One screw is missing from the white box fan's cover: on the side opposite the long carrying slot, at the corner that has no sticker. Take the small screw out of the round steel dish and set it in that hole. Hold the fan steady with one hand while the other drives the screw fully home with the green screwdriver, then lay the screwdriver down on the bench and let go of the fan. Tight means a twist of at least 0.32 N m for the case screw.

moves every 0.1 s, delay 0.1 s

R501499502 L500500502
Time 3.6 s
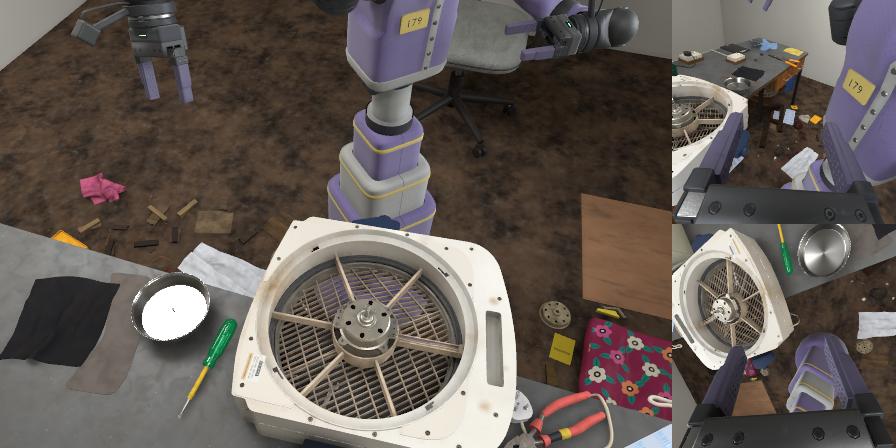C552 R442623401508590457419530549068e448593475 L582628448401507486486498599068e625649506

R501501502 L500502502
R500507501e503501499 L501507501e503505500
R500515501e505506499 L501515501e505512500
R501521501e505511499 L501521501e504518501
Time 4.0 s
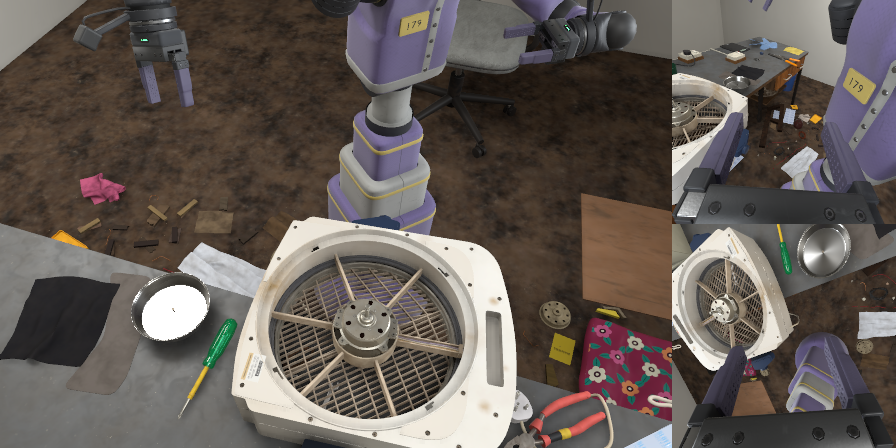C552 R442627401508590458419530550068e449594475 L582632448401507486486498599068e626651506

R501525501e504513500 L501526501e502519502
R501522502e503514499 L500523502e502519501
R500520502e504515499 L500520502e502518500
R500519502e504515498 L501519502e503518500
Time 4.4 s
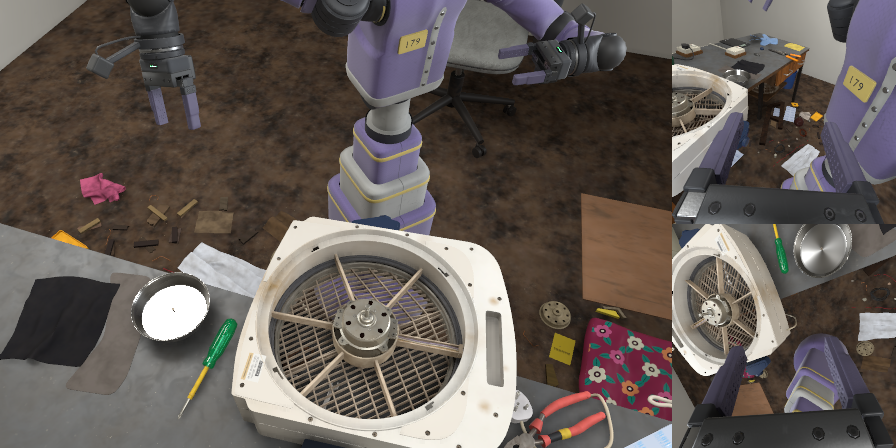C552 R442637400508590458419530550068e451600475 L582643448401507486486498599068e627660507

R501518501e504515498 L501520502e503519499
R500519502e504516498 L500520501e502520499
R500520502e504516498 L500520501e502519499
R500518502e504515498 L500518502e503517500
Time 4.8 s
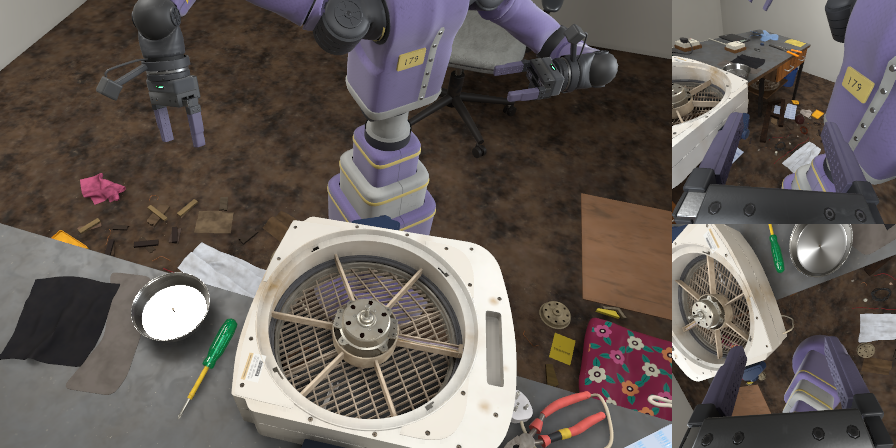C552 R442646400508590458419530550068e453607475 L582652448401507486486498599068e628668507

R500513502e505513498 L500513502e504515499
Re505506498 L500506502e504509498
L501501502
hold
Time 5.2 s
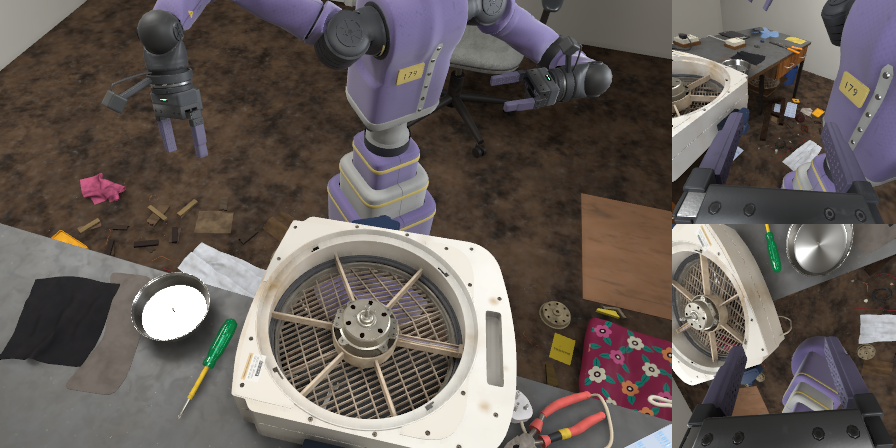C552 R442650401508590457419530550068e455610475 L582655448401507486486498599068e630672507

L500500502
hold
R501501501500500500460
R499510497499501503460
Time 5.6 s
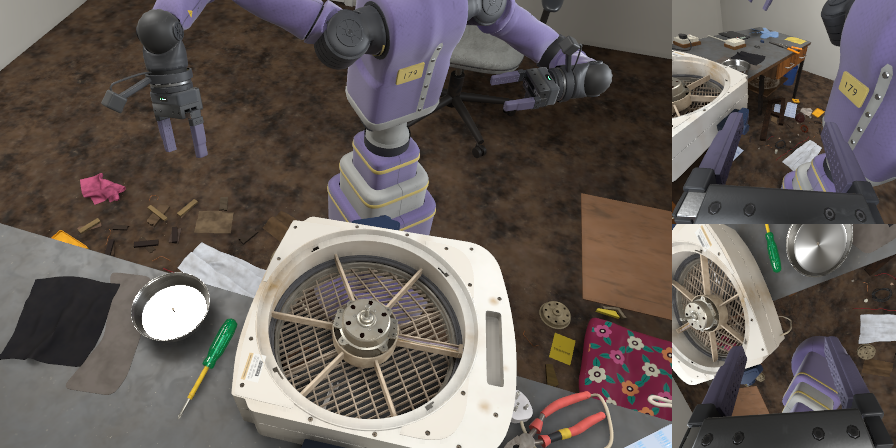C552 R442650401508590458419530550064e455610475 L582655448401507486486498599068e630672507

R496522492498502506460
R494534486498503508465
R492542482497505510500
R491545481497505511500
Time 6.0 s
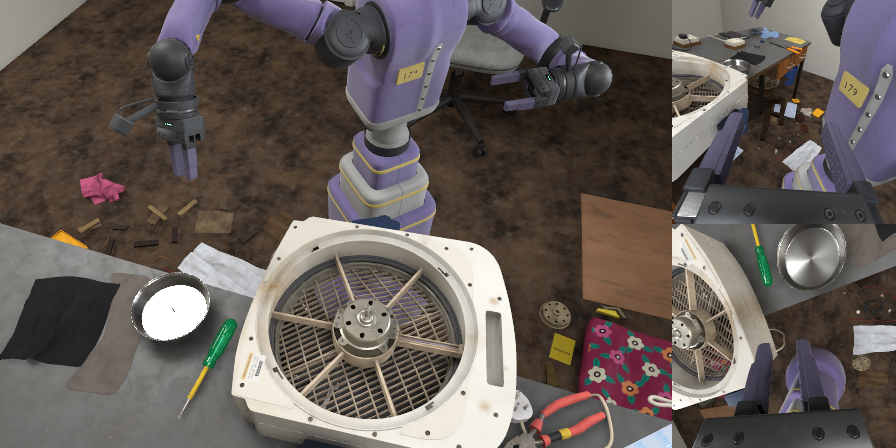C552 R439664394495589455418522553015e454612470 L582655448401507486486498599068e630672507

R491545481497505512500
R492545481496505512500
R492546481496505512500e505509459
R492546482497504511500e501522462
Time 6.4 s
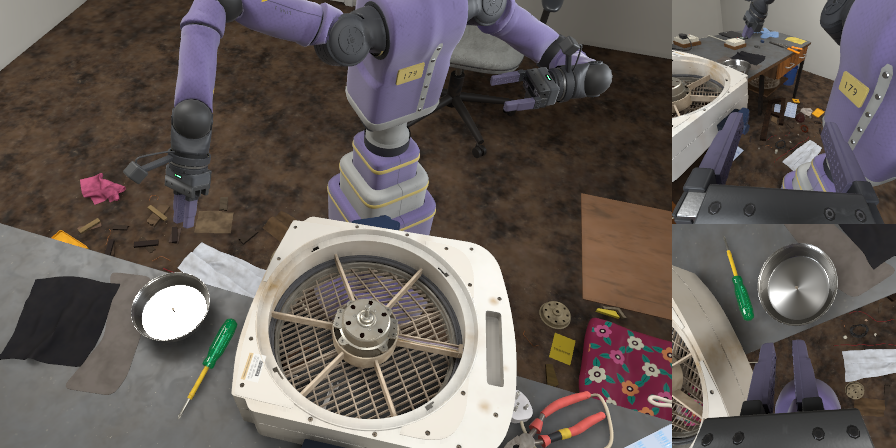C552 R435685385476584452419510558015e455614454 L582656448401507486486498599068e630672508

R492546483497504510500
R489545484497504509500
R487544484497503508500
R489537487498503506500
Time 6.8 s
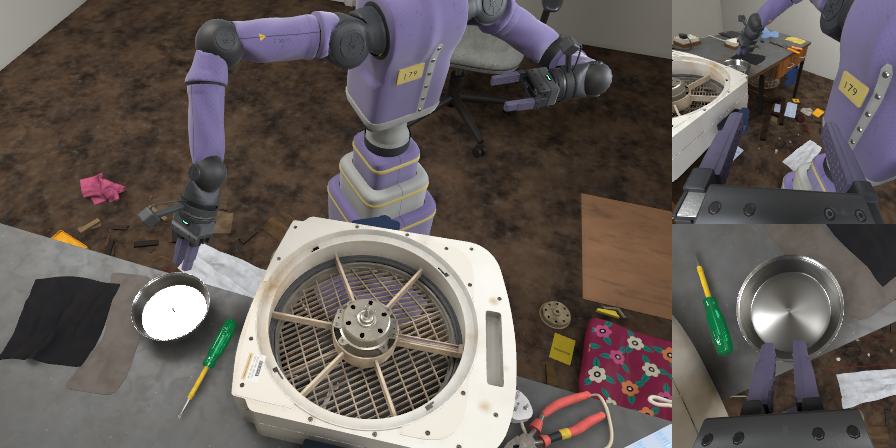C552 R430706377463579451421502562015e453632443 L582655448401507486486498599068e630672508

R492528492498502504500
R496516496
hold
hold
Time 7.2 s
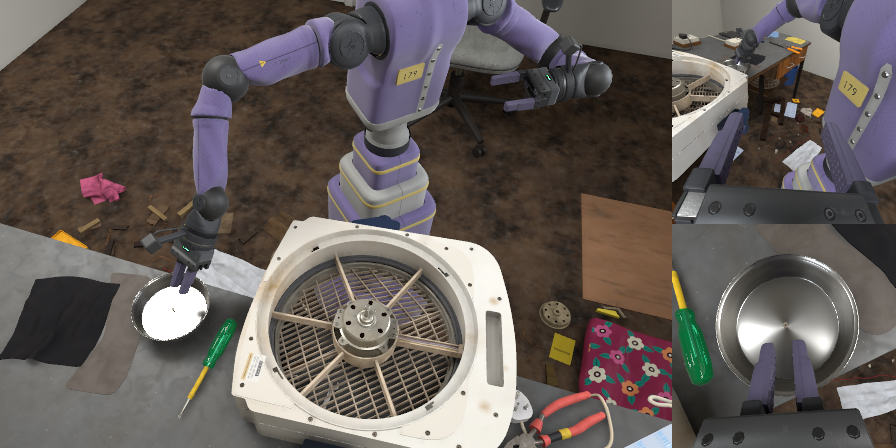C552 R428714374460577450422501563015e454641440 L582656448401507486486498599068e630672508

hold
R500499501500500501500
R499502500
R495509495
R492515491
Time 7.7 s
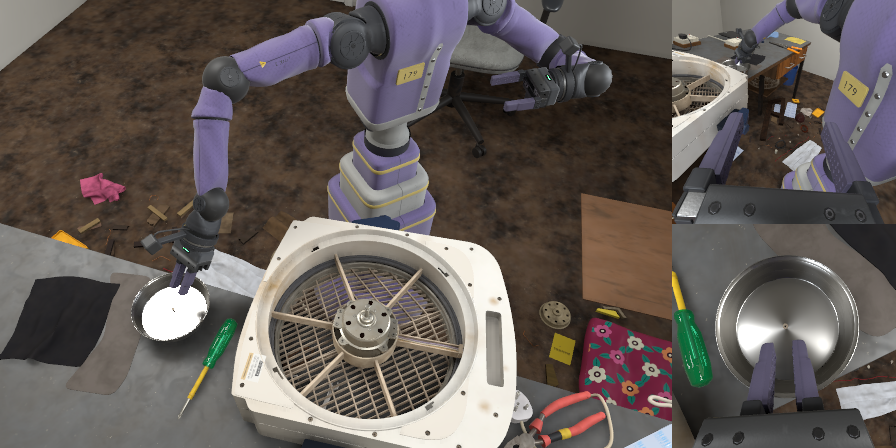C552 R428715374459577450422500563015e455644439 L582656448401507486486498599068e630672508

R491516491
R492514493
R494510495
R496506497
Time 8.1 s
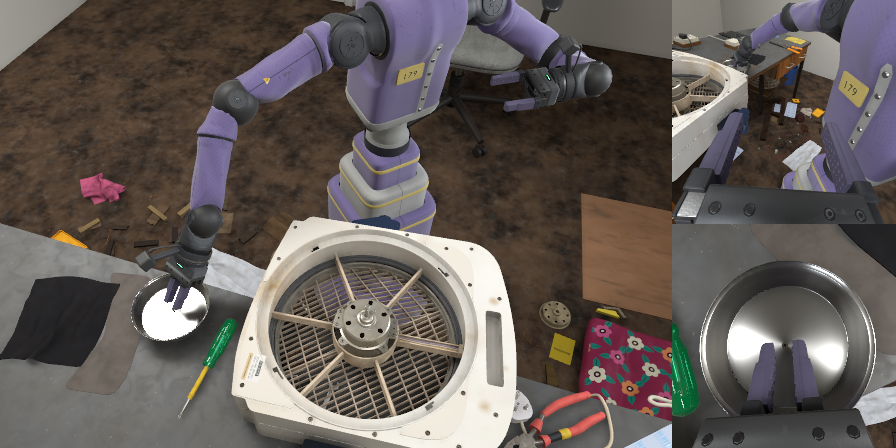C552 R424722369460577450422500563015e459654436 L582656448401507486486498599068e630672508

hold
hold
hold
R501499502
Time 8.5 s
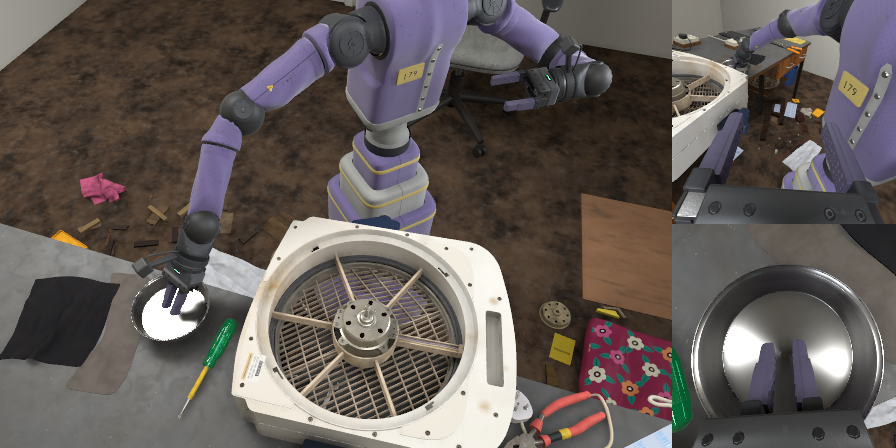C552 R423724368459577450422500563015e460656435 L582656448401507486486498599068e630672508

hold
hold
R501500501
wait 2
R501498502
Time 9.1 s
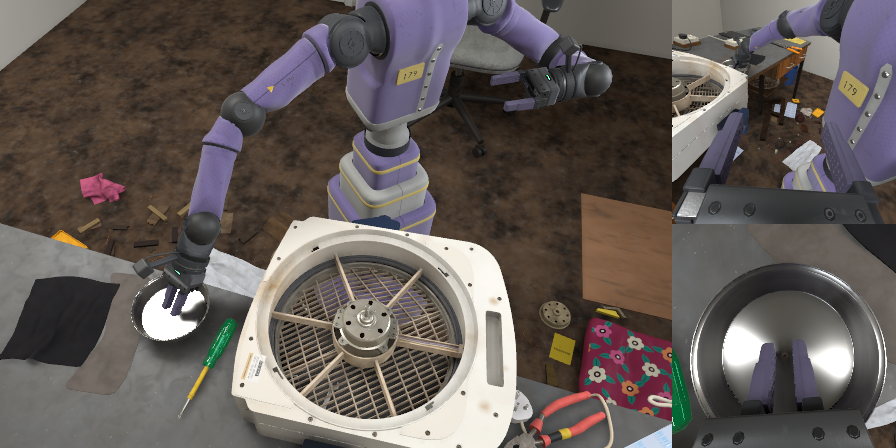C552 R423724368459577450422500563015e460657435 L582656448401507486486498599068e630672508

hold
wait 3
R501499502500500500485
hold
hold
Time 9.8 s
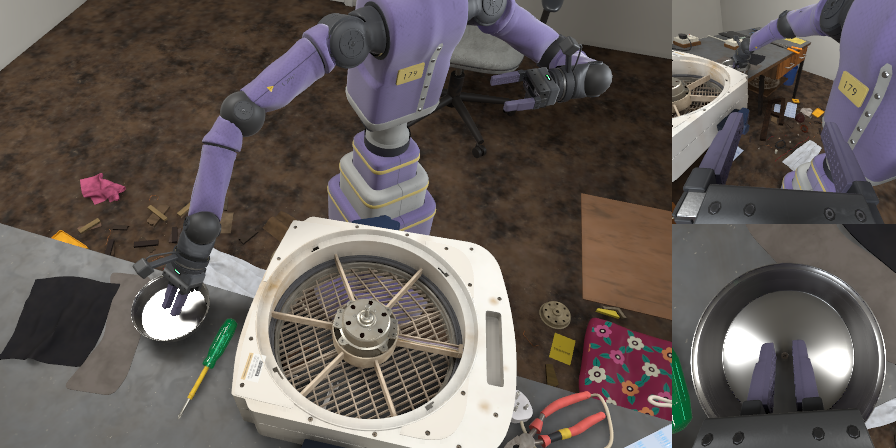C552 R423724368459577450422500563015e460657435 L582656448401507486486498599068e630672508

hold
hold
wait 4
R503486504499499500500
R507474508499497500500
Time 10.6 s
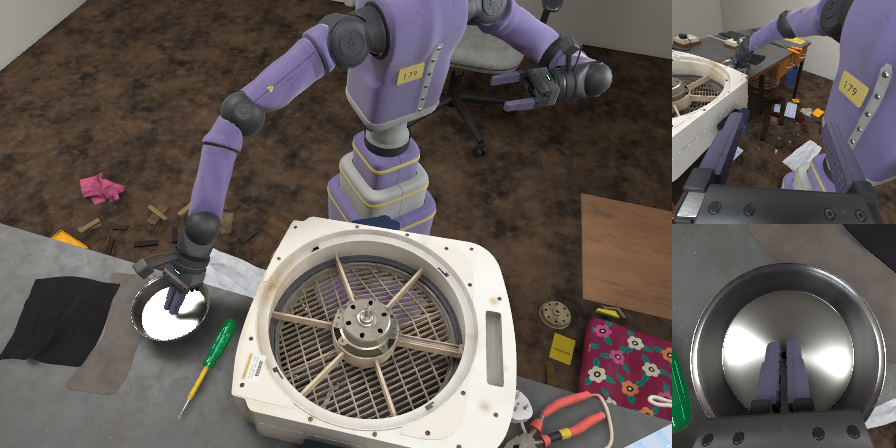C552 R423724368460577450422500563005e459654436 L582656448401507486486498599068e630672508

R512469512500492500500
R518468515500487500500
R528471519500480500500
R536476523501473500500
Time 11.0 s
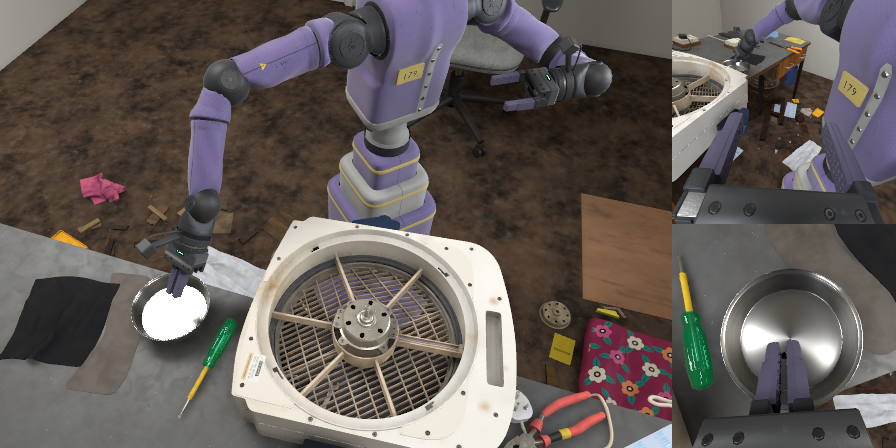C552 R429710373467576444414499550005e454635442 L582656448401507486486498599068e630672508

R540477527501470499500
R540478529501470499500
R540478530501470499500
R540477531500470499500
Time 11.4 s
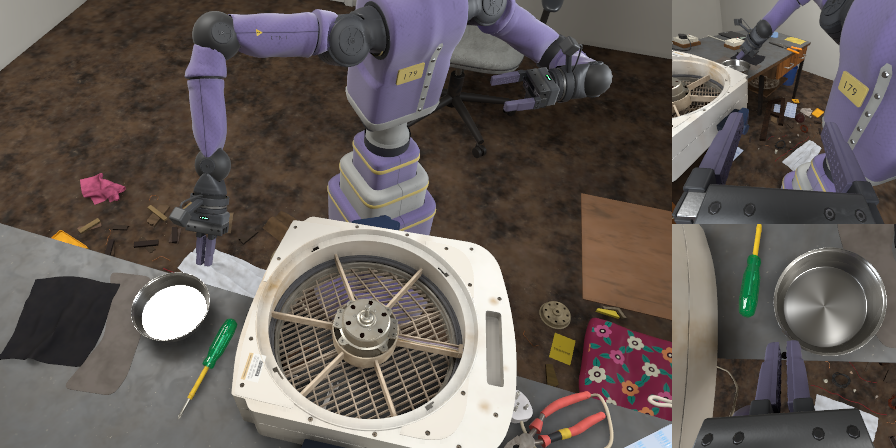C552 R446700384494576436400499509005e451622455 L582656448401507486486498599068e630672508

R540476531500471499500
R541477530501471499500e512469510
R541484527501470499500e514473499
R541492523499469499500e512482492
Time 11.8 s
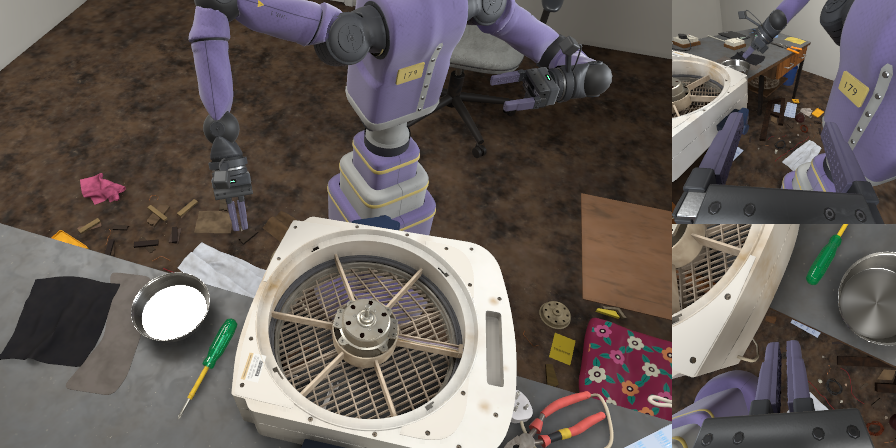C552 R464690397522577440406499466005e455610461 L582655448401507486486498599068e630672507

R539499520500471499500e510489488
R534503516500474499500e507495484
R524507508500482500500e503502483
R514510501500490500500e499508485
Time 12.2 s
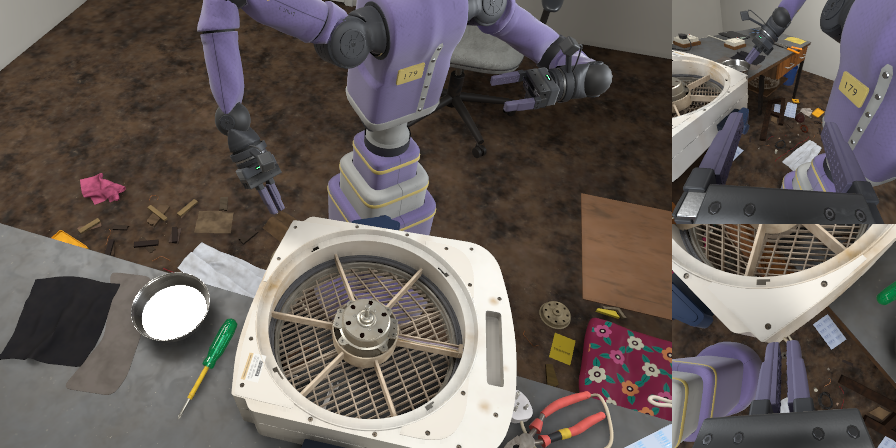C552 R479691404544577453427500431005e458607456 L582655448401507486486498599068e630672507

R506507499e499506490
hold
hold
hold
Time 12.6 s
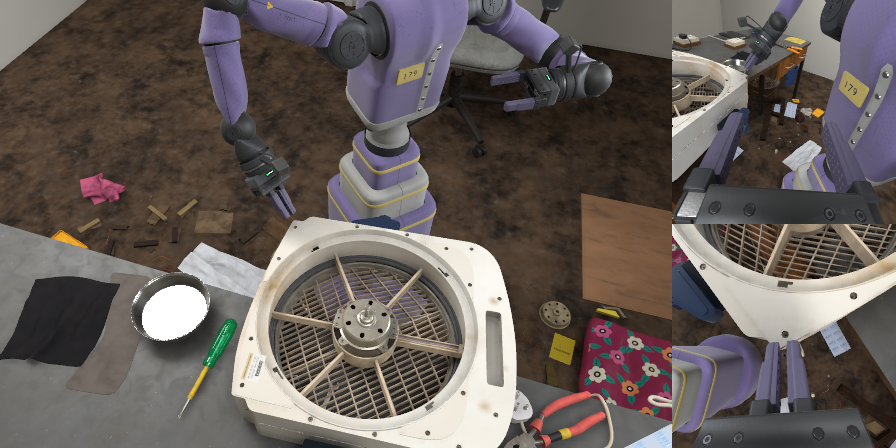C552 R481693404547577456431500427005e458609454 L582656448401507486486498599068e630672508

hold
R501499502
R501498502500499500500
R500498502
hold
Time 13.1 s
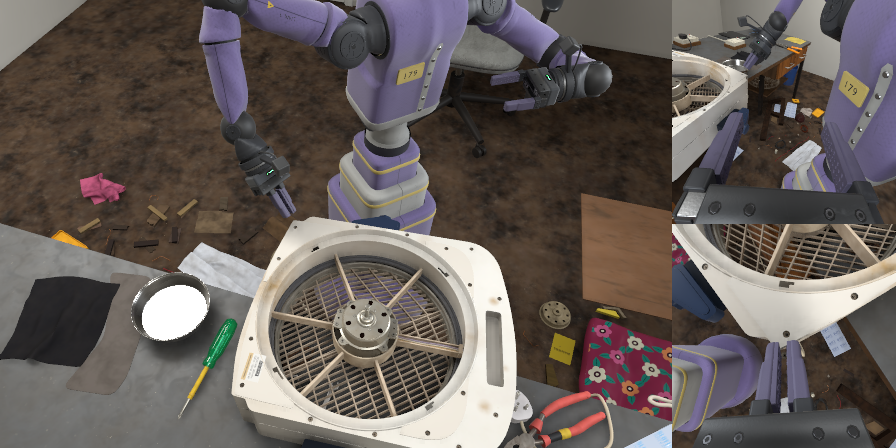C552 R482693404547577456432500427005e458608454 L582656448401507486486498599068e630672508

hold
R504502496
R508504492
R508505493
R506504495
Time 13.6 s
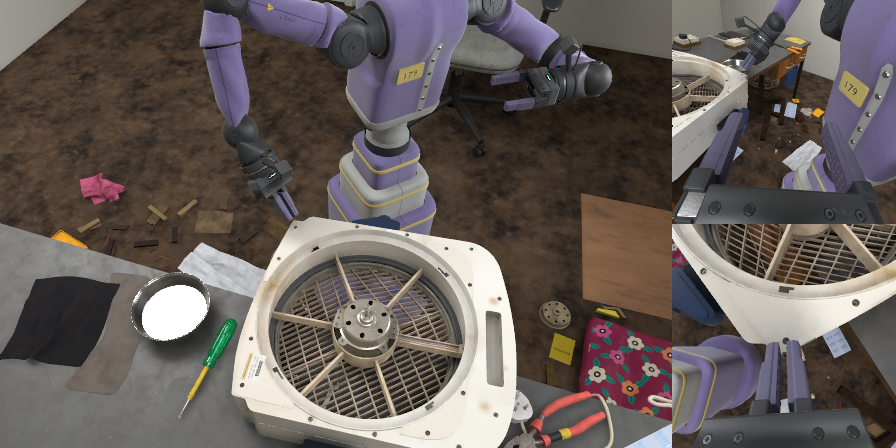C552 R484695401547577457432500427005e458611451 L582656448401507486486498599068e630672508

R504503498
R502503500
R501504501
R500505501
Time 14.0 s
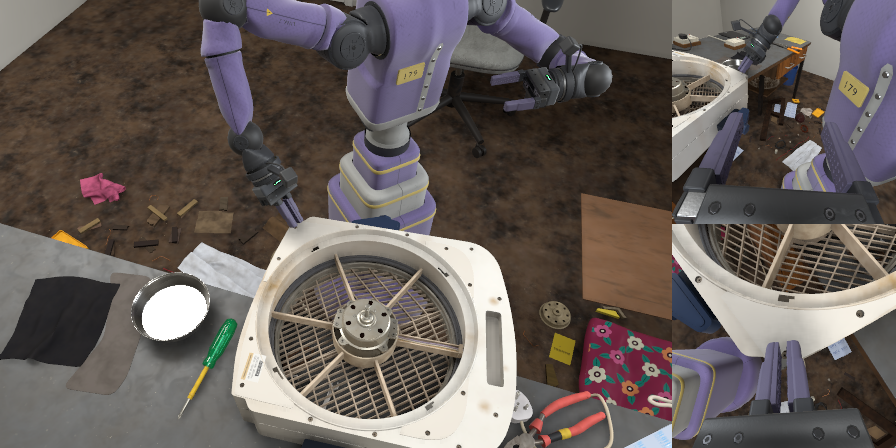C552 R485696400547577456432500427005e457613450 L582656448401507486486498599068e630672508

R500504502
R500503502
hold
hold
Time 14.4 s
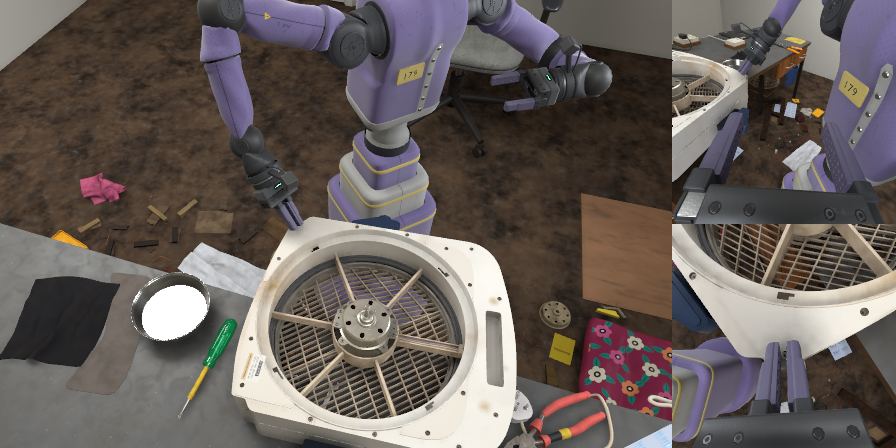C552 R485698400547577456432500427005e456614450 L582656448401507486486498599068e630672508

R500500501500500500515
hold
hold
hold
R501500502
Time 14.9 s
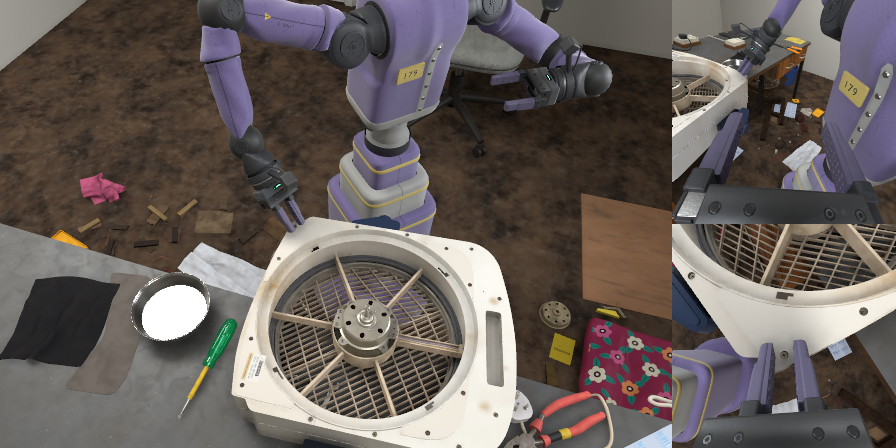C552 R485698400547577456432500427020e456614450 L582656448401507486486498599068e630672508

hold
hold
R494489504500503500531
R485479504499507500500
R472482499499516499500
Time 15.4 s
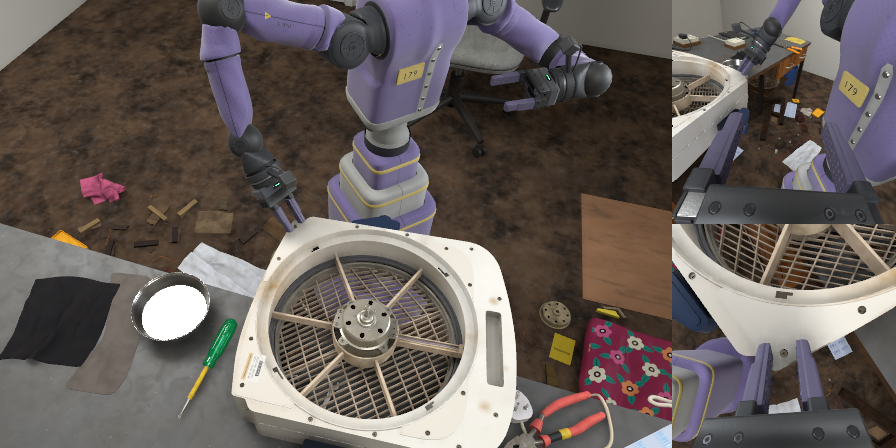C552 R483695400545577455429500429020e457610453 L582656448401507486486498599068e630672508

R461491492499526499500
R460503483498530499500
R464511475497531500500
R469517472498530500500e477550515
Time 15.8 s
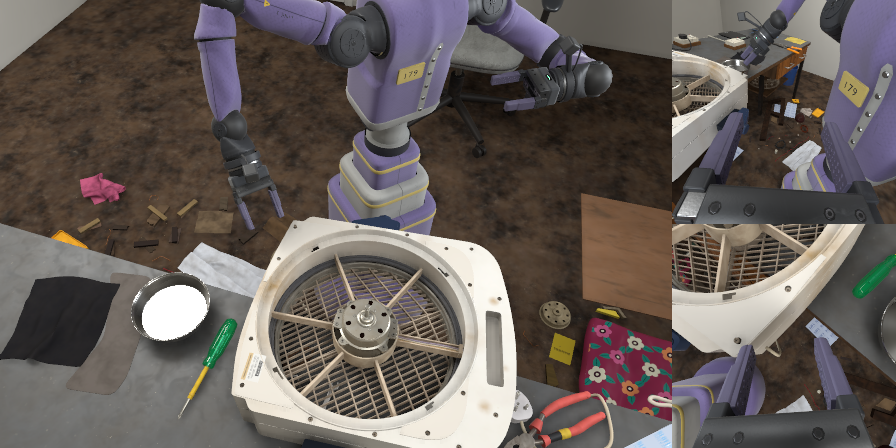C552 R467693395526575439408500461051e452616460 L582656448401507486486498599068e630672507

R473519471499529499500e483555505
R477523467498527500500e491554491
R483528464498524501500e500545473
R489531463499520501500
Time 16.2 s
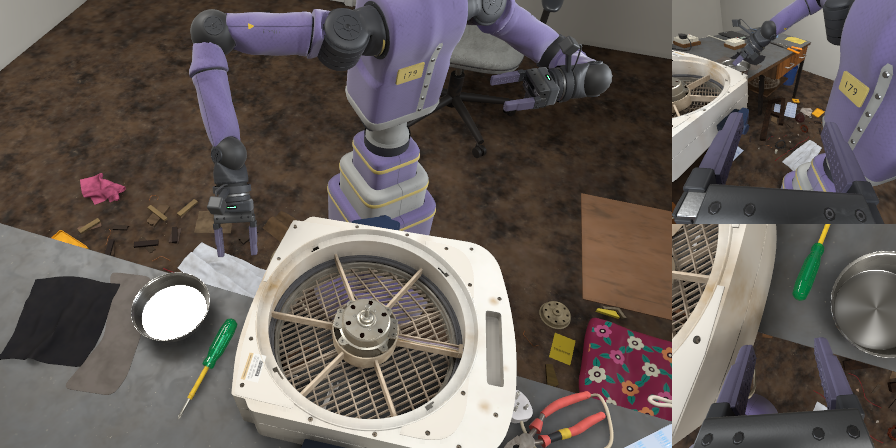C552 R456704381500573432400501502051e448638456 L582655448401507486486498599068e630672508

R494532465499515501500
R497526471498511502500
R499518479498508502500
R500510489499505501500
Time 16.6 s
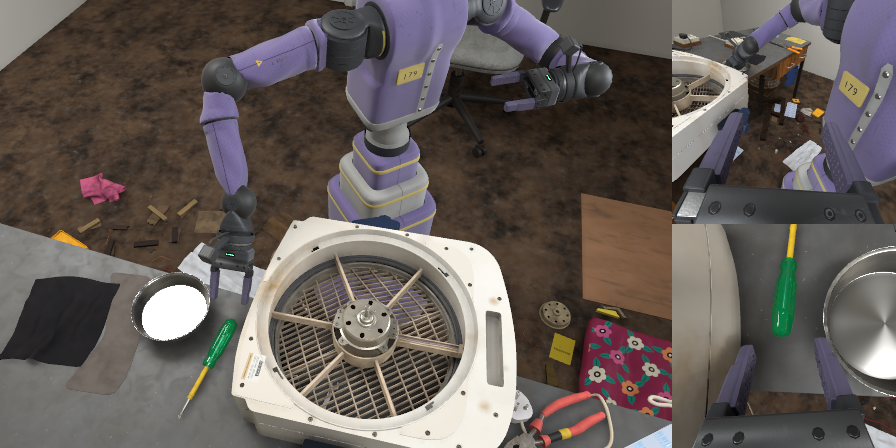C552 R453717366484572433403500522051e456645438 L582656448401507486486498599068e630672508

hold
hold
hold
R499506494
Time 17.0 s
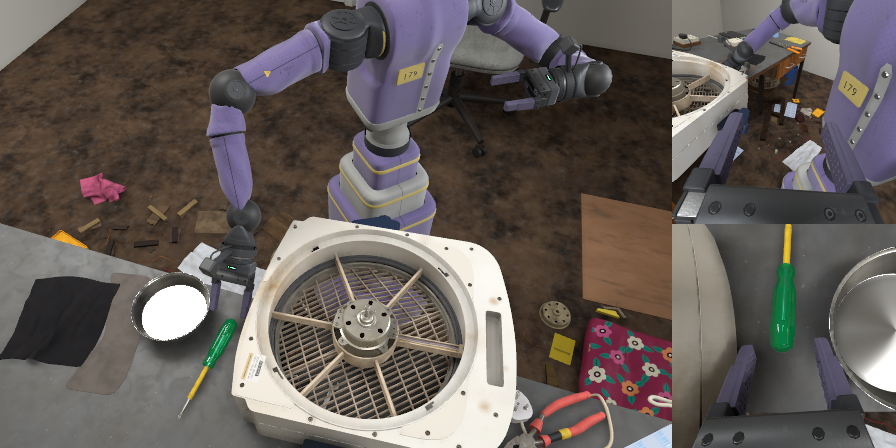C552 R453719364482572433403500525051e457645436 L582656448401507486486498599068e630672508

R497513486e515514484
R497516484
R497517486500500499500
R498512488
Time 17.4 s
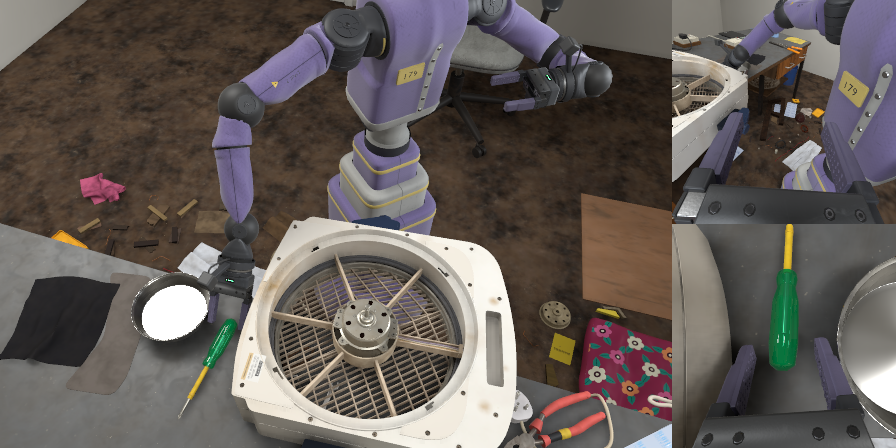C552 R451725358483572433403500525051e464652429 L582656448401507486486498599068e630672508

R498509492
R499504497
hold
hold
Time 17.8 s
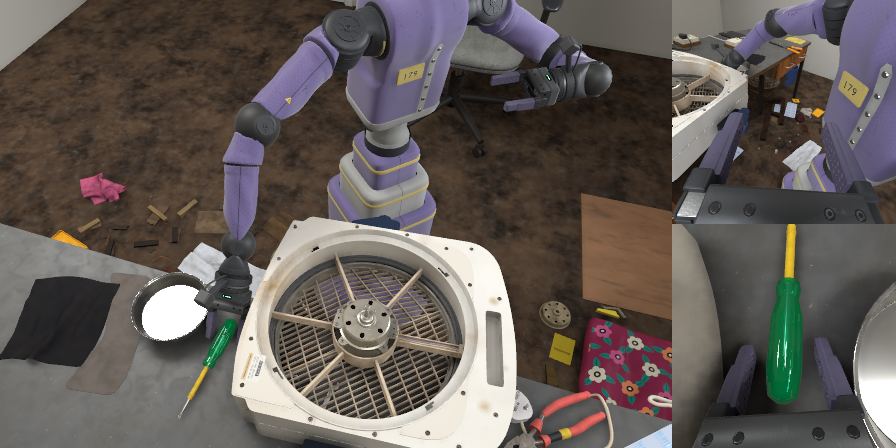C552 R450729355483572433403501525051e468656427 L582656448401507486486498599068e630672508

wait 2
R501500502
hold
R501499503
hold
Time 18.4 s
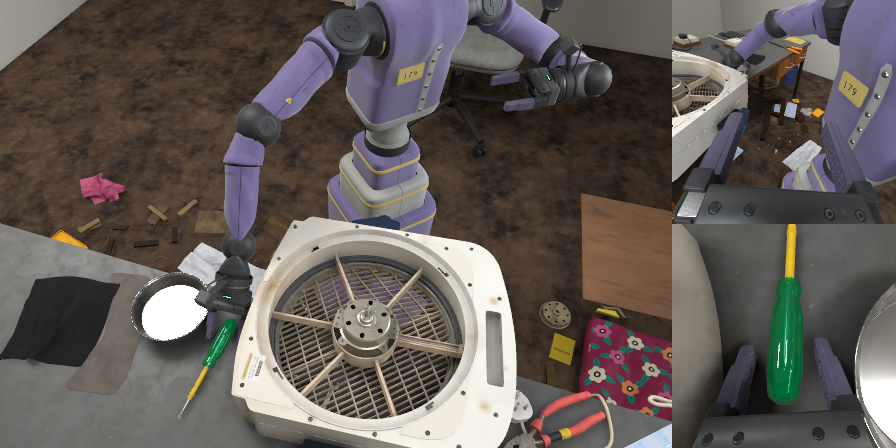C552 R451729354483572433403501525051e468656427 L582656448401507486486498599068e630672508

hold
hold
R501499502500500500460
R501499502500500500460
R501499502500500500460
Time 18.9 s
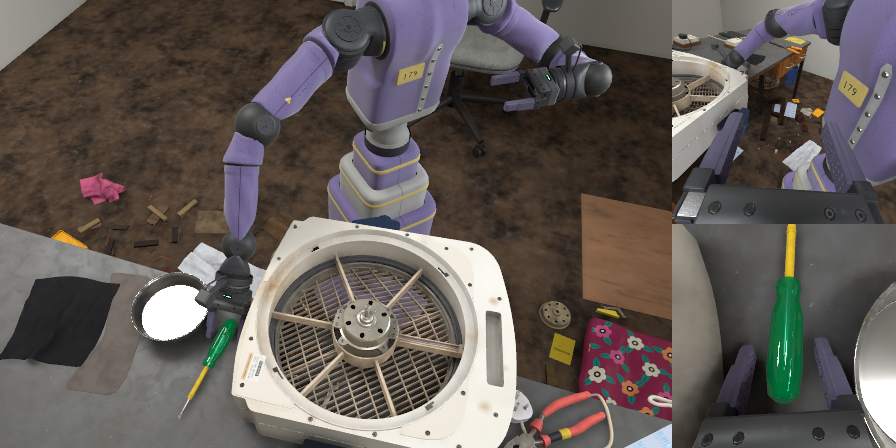C552 R451729355483572433403500525040e468656427 L582656448401507486486498599068e630672508

R501499502500500500468
hold
hold
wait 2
R500496502 L500497502
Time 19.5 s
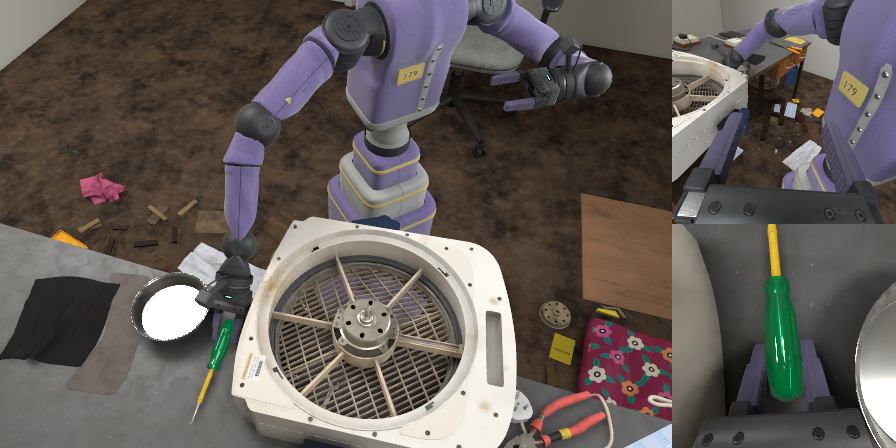C552 R451729355483572433403500525027e468656427 L582656448401507486486498599068e630672508

R501489502499500500500e499497504 L500490502e500490498
R501481502e497494509 L500482502e500480499
R499476503e496491511 L500477503e500476499
R500474503e495489510 L501475502e500477497
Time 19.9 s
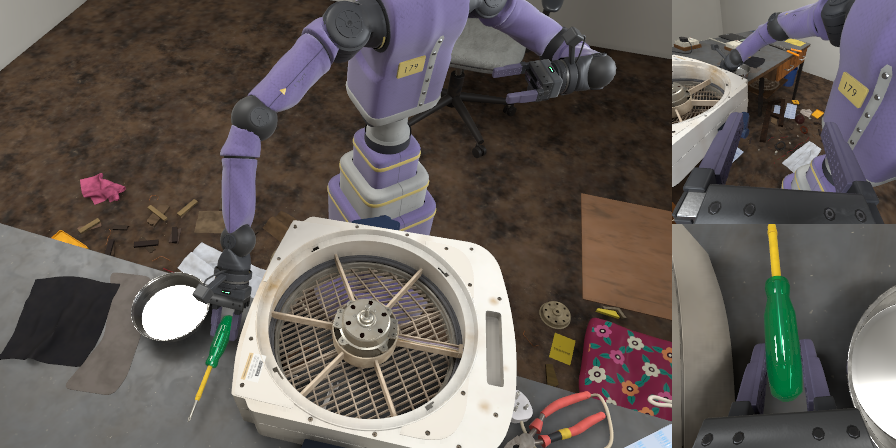C552 R451722354483572433403501526027e466652430 L582648448401507486486498599068e630665508

R501475502e497488508 L501477501e500478497
R501480502e502491505 L501482501e499481498
R501488502e507497503 L501490501e497485499
Re506503501
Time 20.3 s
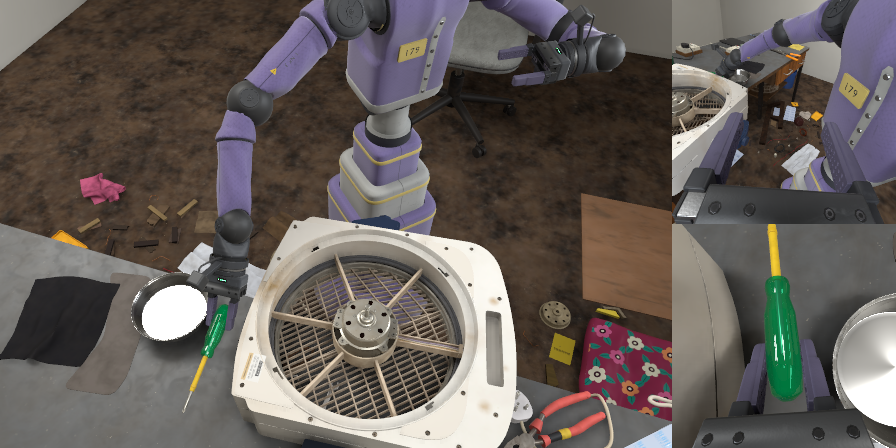C552 R451714355483572433403501525027e466648433 L582641448401507486486498599068e630656508

R501499502
hold
hold
hold
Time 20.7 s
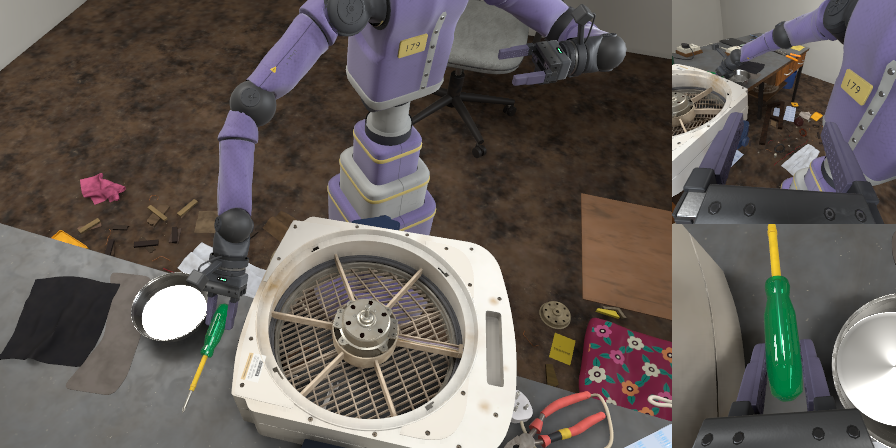C552 R451714355483572433403501525027e466649434 L582641448401507486486498599068e630656508

R502483504500499500500 L496504498497496499472
R504467507 L492509493494493497500
R508456511501498500500 L490511491493492496500
R513451514502497500500 L490512490493491496500
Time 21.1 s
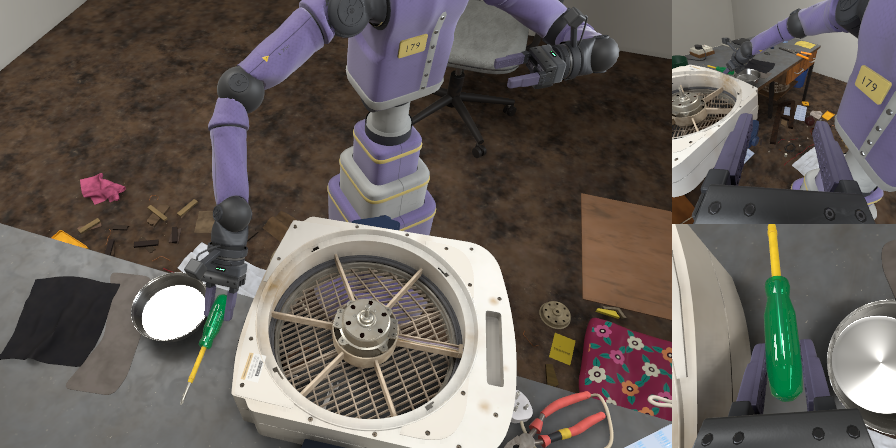C552 R452702357484572433403500524027e459639437 L579644445403509477478506597040e629657509

R522453519504493500500 L489515488493489496500
R529458524506489500500 L487517486492488495500
R533463526508488499500 L486517486491487495500
R536465527510487498500 L486517486490487495500
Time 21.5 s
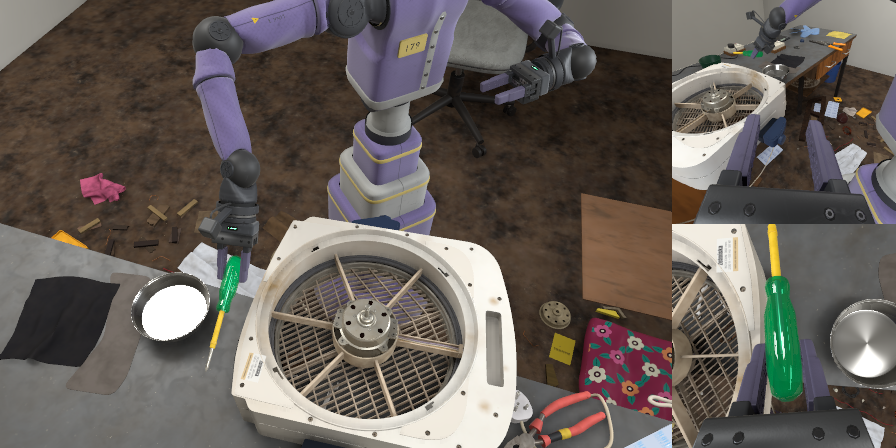C552 R463684366492578438401499511027e453619443 L573651438409512460462519591040e626661511

R538468528511484499500 L487517486490487494500
R541471528511481501500 L487516486491487494500
R544475527512479502500e500494504 L487516486491487495500
R547479527514477503500e501505496 L487517485491487495500
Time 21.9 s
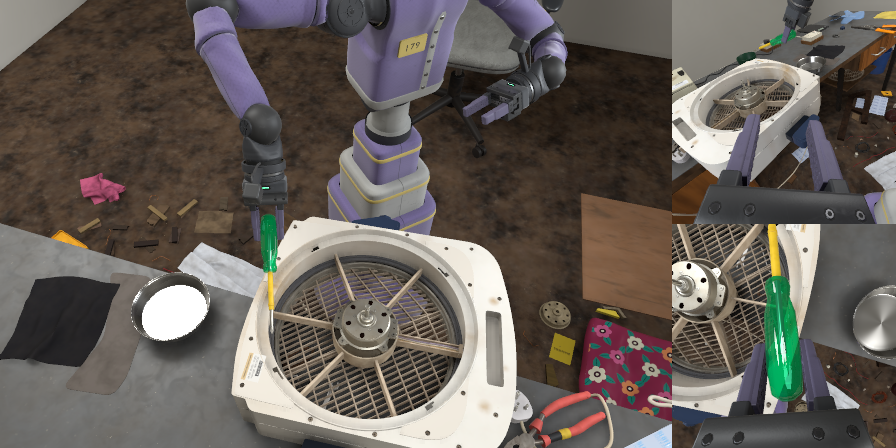C552 R481671377506587452401497483027e453609447 L566659431420512441448535578040e622666511

R548480527514476504500e502514489 L487516486491487495500
R547482528514476504500 L487516487491487495500
R543484529513477504500 L488515488491488495500
R539487528511479504500e517570470 L488514488492489495500
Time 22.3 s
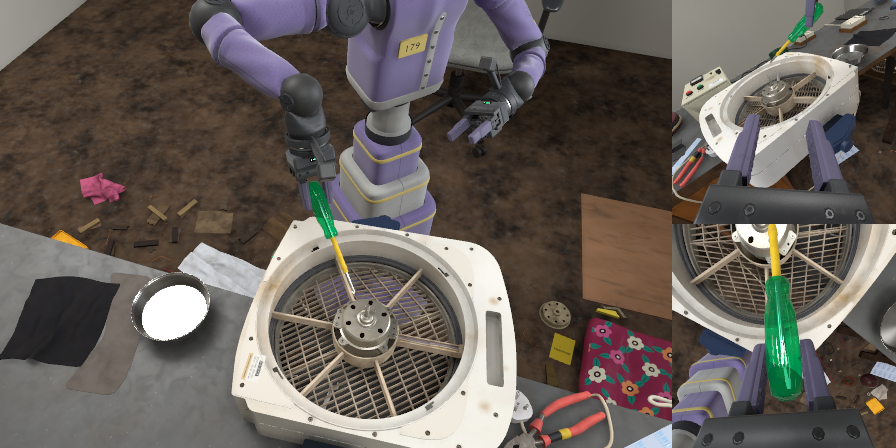C552 R501664389512596474414498449027e455621440 L561666425433508426438549561040e614673511

R539490530510480505500e531561465 L488515487492488495500e468520499
R543491533509478507500e539535464 L488515487491487495500
R545491535508478509500e539514466 L489512488493490496500
R544491535508478509500e540498468 L489509488495493497500
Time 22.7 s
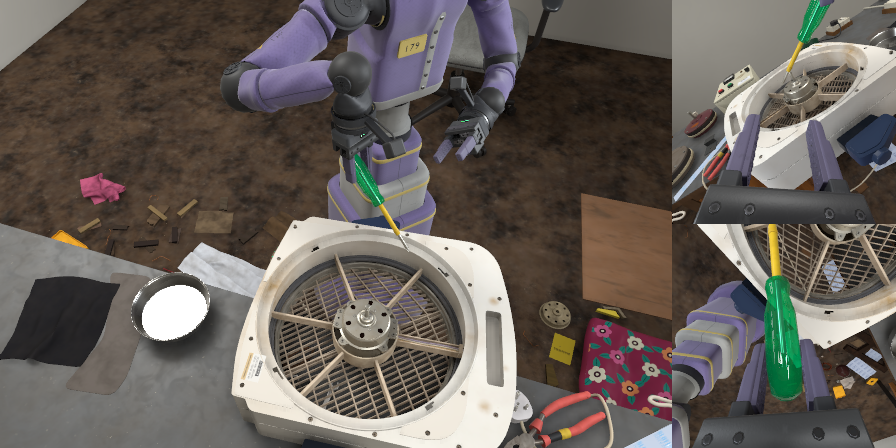C552 R519660402507599491434498425027e469638426 L555672418447502415433560543040e599681511

R537492530507480507500e534490475 L490507487496495498500
R527494523505485505500e526488483 L490505486497496498500
R516496515503491503500e516492490 L489503482499497498500
L487500478
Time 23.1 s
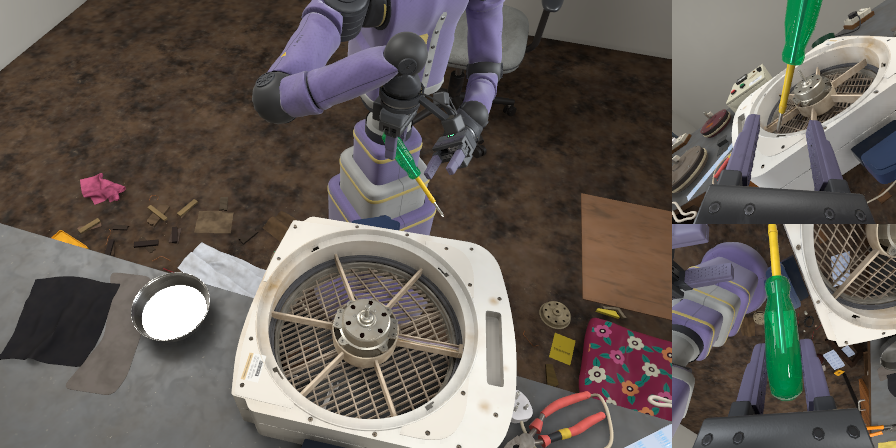C552 R531658412499600499453499412027e481633418 L550675411453500412432564536040e590684505

L486499477
L488499478500500500500
L493499486
hold
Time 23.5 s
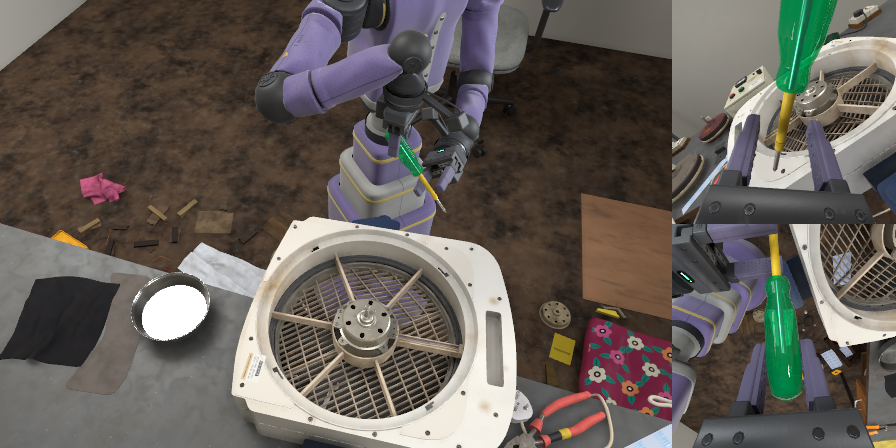C552 R531657412500600500453500412027e481633418 L545675401453500412432564536040e584684496

hold
hold
L500500501
R500499502
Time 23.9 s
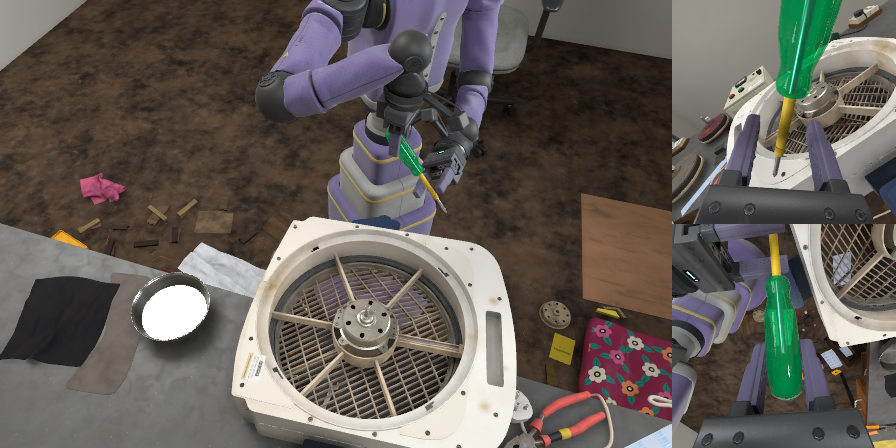C552 R531657412500600500453500412027e481633418 L545675401453500412432564536040e584684496

L500499501500500500460
hold
hold
hold
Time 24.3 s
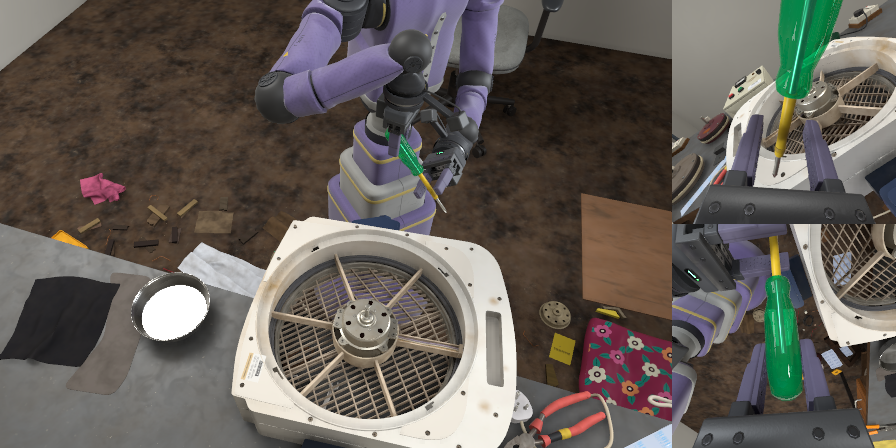C552 R531657412500600500453500412027e481633418 L545675401453500412432564536020e584684496

hold
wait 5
L501499503
hold
hold
